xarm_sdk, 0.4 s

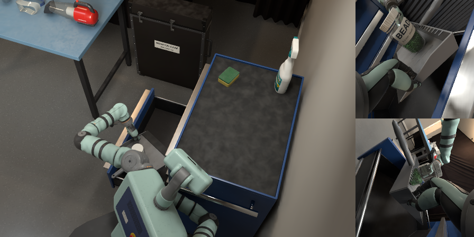R 224 301 608, 32 26 -91, -15 96 22, 0, tips 14 34 104, 18 42 105, 0 47 106. L 217 554 585, 4 6 -100, -37 93 4, 0, tips 12 -35 104, 16 -44 105, 2 -46 105. Camera 0 -473 2280, 24 51 -82, 91 -42 1
right.set_servo_cartesian([224.1, 300.7, 608.0, 166.4, 20.0, -176.0])
right.set_gripper_position(0)
right.move_thumb(14.0, 33.5, 103.8)
right.move_index(18.3, 41.9, 105.3)
right.move_middle(0.2, 46.6, 106.0)
left.set_servo_cartesian([216.8, 554.0, 584.9, 177.5, 3.3, -158.3])
left.set_gripper_position(0)
left.move_thumb(11.8, -35.2, 104.0)
left.move_index(16.3, -44.4, 104.5)
left.move_middle(2.4, -45.7, 105.2)

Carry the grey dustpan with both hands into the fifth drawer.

right.set_servo_cartesian([233.7, 295.8, 599.2, 166.0, 19.9, -179.2])
right.set_gripper_position(6)
right.move_thumb(22.0, 60.5, 88.7)
right.move_index(15.5, 24.6, 96.2)
right.move_middle(4.0, 33.5, 99.1)
left.set_servo_cartesian([240.8, 549.8, 576.3, 177.2, 3.3, -161.1])
left.move_thumb(15.5, -63.1, 89.1)
left.move_index(16.6, -27.2, 95.7)
left.move_middle(4.6, -33.4, 98.8)
